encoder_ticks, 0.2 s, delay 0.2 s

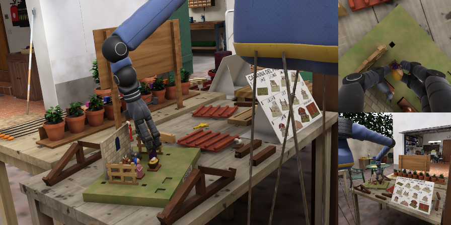R joints 84 5 -122 86 -69 0 9, 666 27 88, -11 -19 -97, -95 29 5, 19, tips 0 -21 176, 15 21 178, -15 19 178. Torso joints 912. Base. Camera -355 817 554, 73 -64 -26, -67 -73 -9
2998,2105,658,3025,1263,2052,2147,19,0,-21,176,15,21,178,-15,19,178,912,0,0,2048

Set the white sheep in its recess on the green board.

2999,2105,658,3026,1263,2052,2147,26,0,-26,176,15,24,178,-15,24,178,912,0,0,2048
